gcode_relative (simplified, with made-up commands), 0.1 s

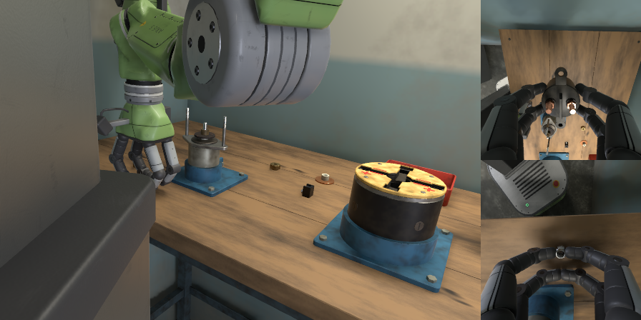R 388 19 6, 0 -1 -100, 50 87 -1, 9, tips 18 -12 131, 18 13 130, -18 6 130, -18 -6 131. L 587 80 191, 0 1 -100, 87 -49 0, 43, tips 19 29 146, 18 -30 146, -18 -29 146, -18 29 146. Camera -175 -173 274, 94 6 -34, 9 -99 7

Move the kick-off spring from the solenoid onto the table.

T1 G91 G1 X0.2 Y0.3 Z-1.8 A0.0 B0.0 C0.0 S0.0
T2 G91 G1 X0.0 Y0.0 Z0.0 A0.0 B0.0 C0.0 S27.9
T2 M100 (index) 0.0 -1.0 0.4
